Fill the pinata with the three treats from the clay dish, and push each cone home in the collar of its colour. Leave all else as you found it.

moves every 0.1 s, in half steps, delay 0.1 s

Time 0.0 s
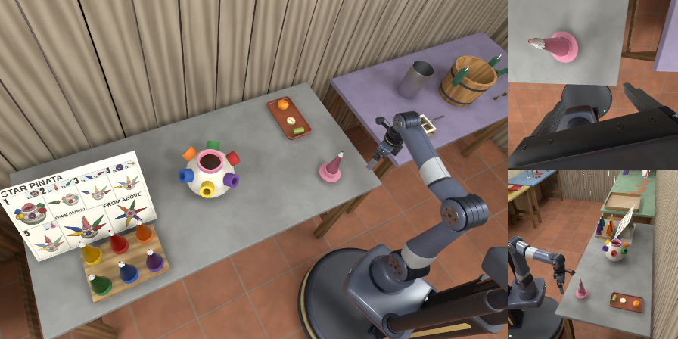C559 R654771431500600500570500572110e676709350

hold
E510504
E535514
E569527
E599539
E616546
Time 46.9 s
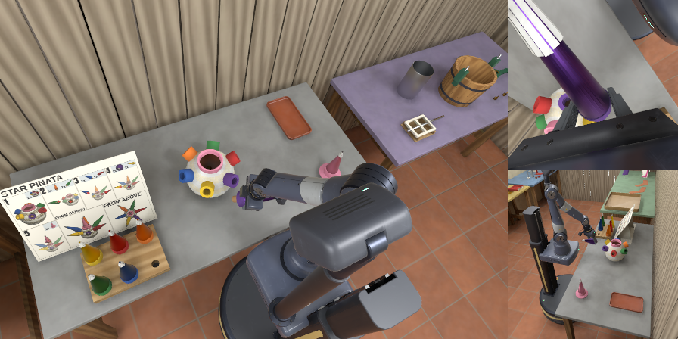C559 R527775384482596519483516403055e579656334

R507526560477566513500
R483530550486540509500
R471528535494516504500
R479518519
hold
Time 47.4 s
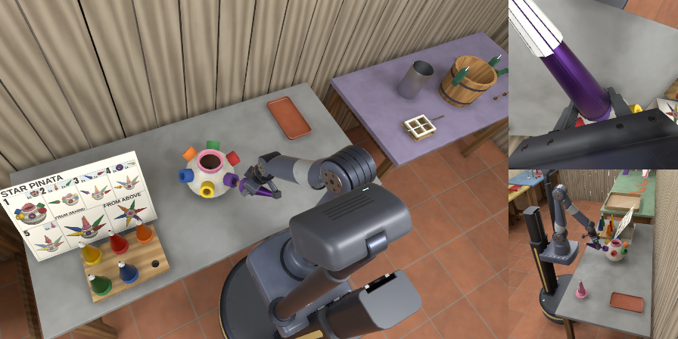C559 R526781397480597513445500416055e568657348

R500500500502500501500
hold
hold
hold
R498504504
R495506509
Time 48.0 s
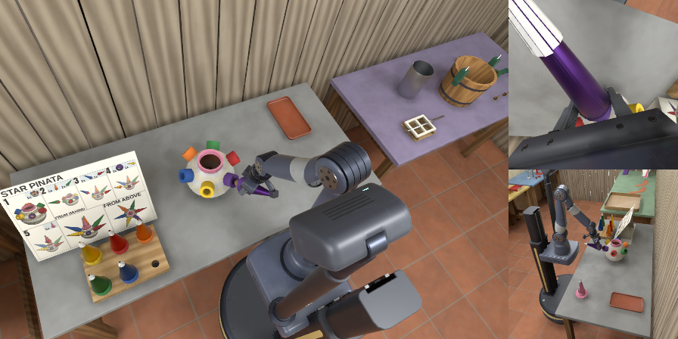C559 R525781397479597514445500416055e567657348

R490508511
R486510511
R482512513
R480514512
R483512511
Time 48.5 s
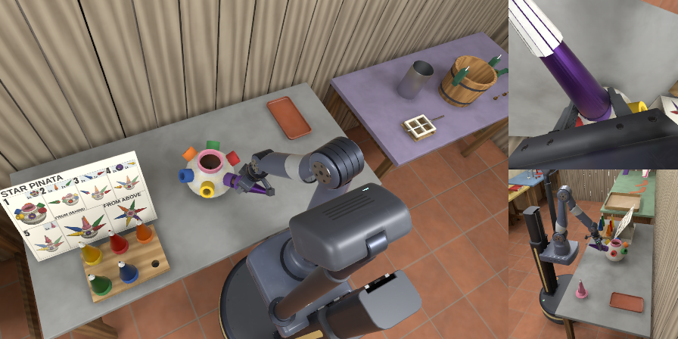C559 R522784400479597513445500416055e563659354

R486510509
R490508506
R494506504
hold
hold
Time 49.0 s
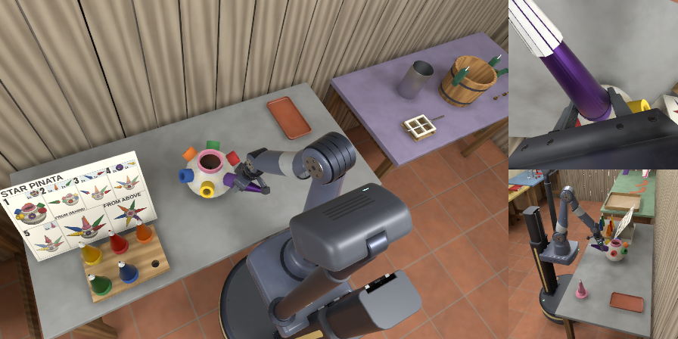C559 R519785402480597513445500416055e561659356

hold
R495506504500500500517
hold
hold
hold
hold
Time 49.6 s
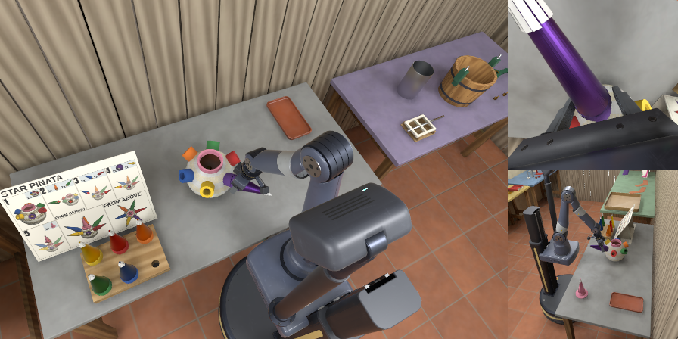C559 R519786402480597513445500416072e560660357

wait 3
R506478496502500501504
R511454492
R514442491
R510442489501496498500
R502442479510476489500
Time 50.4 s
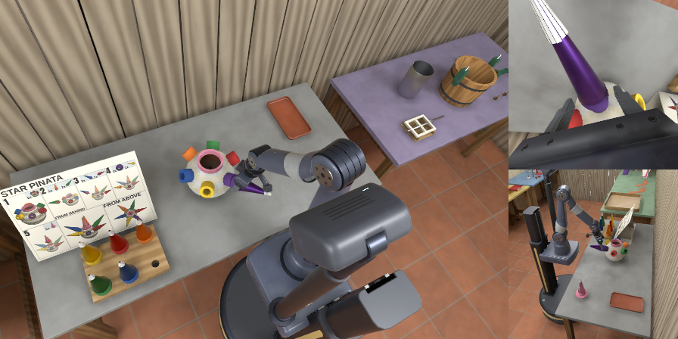C559 R521776401480597514446501416076e569657346

R493446465519454481500
R480466456525438473500
R467490454531430471500
R458506454533426470500
R456514455533426472500
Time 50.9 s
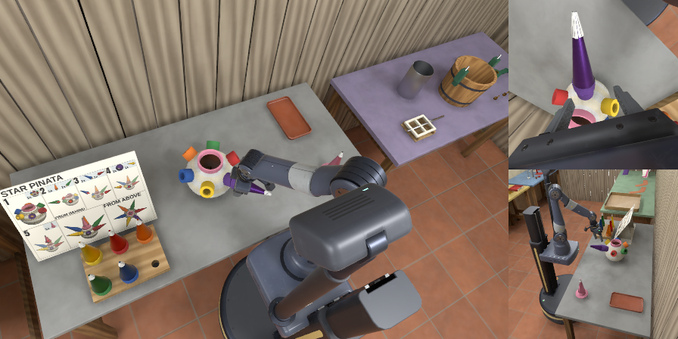C559 R515767390490595529498529404076e574656338

R450520454533426472500
R446522452533426472500
R441524452533426474500
R438524450535424475500
R435526447536426478500
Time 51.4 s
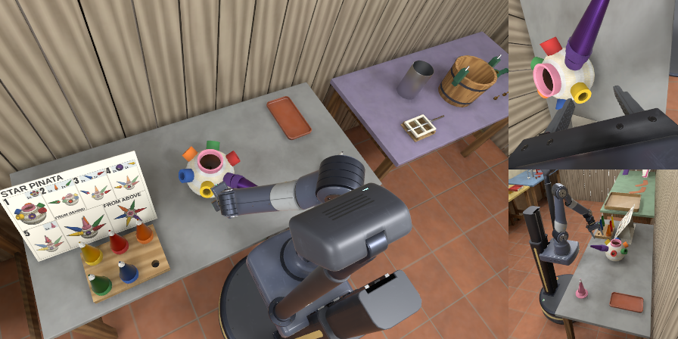C559 R500772377486585551567546442076e559657338

R432528445536426478500
R432528445538426479500
R430528444537428481500
R426530442539428482500
R423532440540428484500
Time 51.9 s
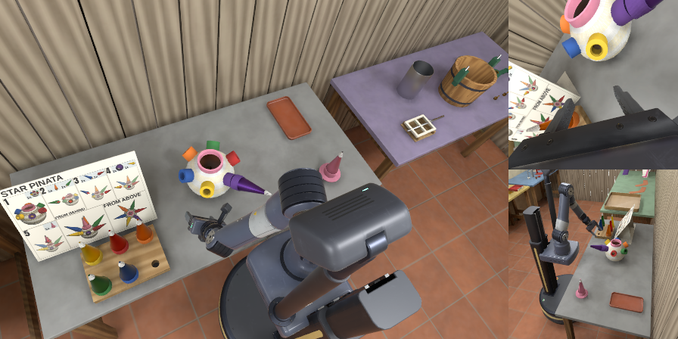C559 R481780361462569561592535518076e538664329

R418536440541428485500
R415542443542430488500
R410550461537438490500
R407556479531448491500
R427548503518470496500
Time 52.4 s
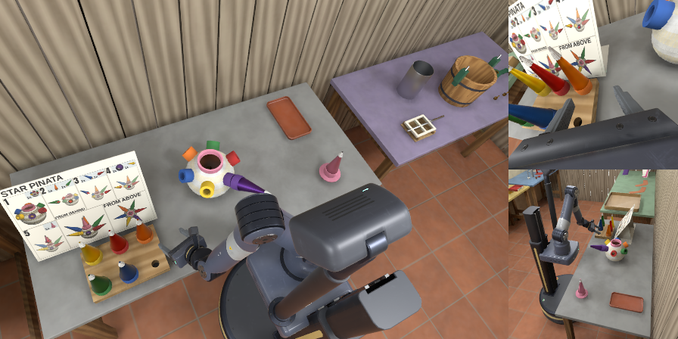C559 R457792347433555550563505578076e516680322

R451536520507490499500
R477518519
R494504508
hold
hold
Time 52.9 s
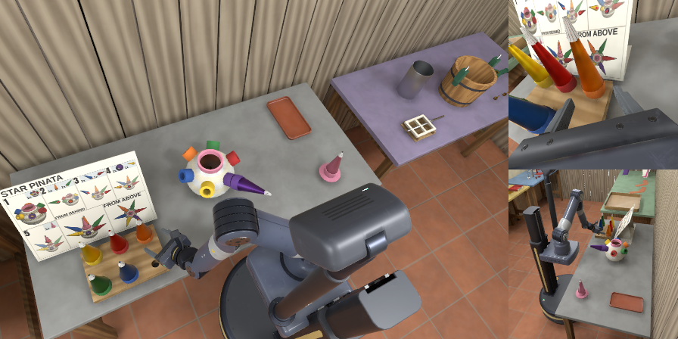C559 R448798349430553547556500583076e511685325

hold
hold
hold
R503500504
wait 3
R486510509
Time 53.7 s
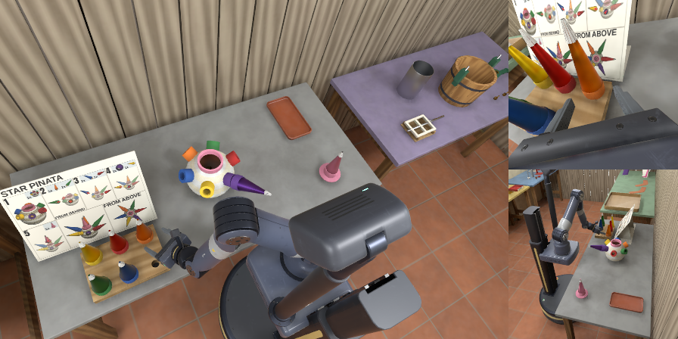C559 R448798350430553548556500583076e511685325

R472520519499498502500
R465526525
R463526524
R466526523
R472522519
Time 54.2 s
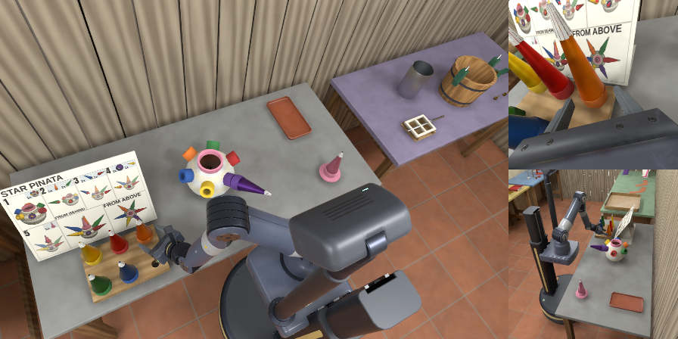C559 R440804355429553547555500583076e504692330

R479516514
R487510511
R493504505
hold
hold
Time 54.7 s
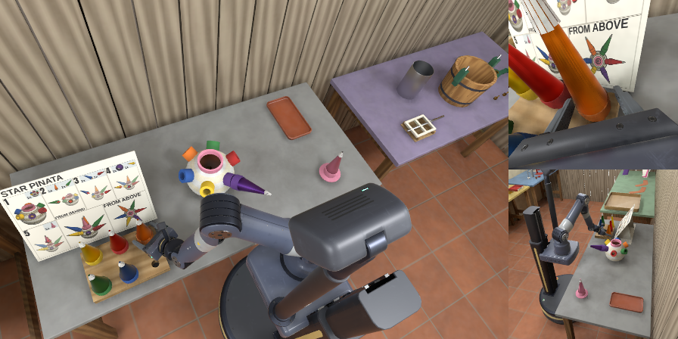C559 R435807358429553547555500583076e502695332

hold
hold
R502502501500500500464
hold
R502500501
hold
